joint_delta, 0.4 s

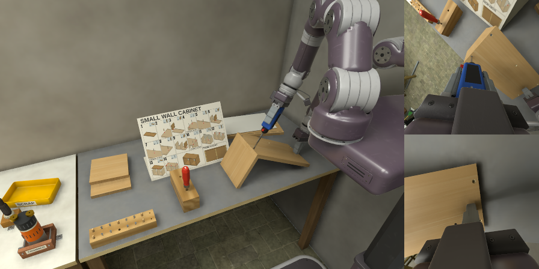R joints -1 92 18 58 50 19 -46, 448 -131 840, 0 25 -97, -2 -97 -25, 0. L joints -28 35 43 77 -35 45 86, 413 99 1105, 0 46 -89, 48 -78 -40, 46. Torso joints 981. Base. Camera -307 698 1659, 76 -31 -57, -39 -92 -2

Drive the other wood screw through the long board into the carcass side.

R497507492501487498515500 L512508509500489477490490 T499 B500500500
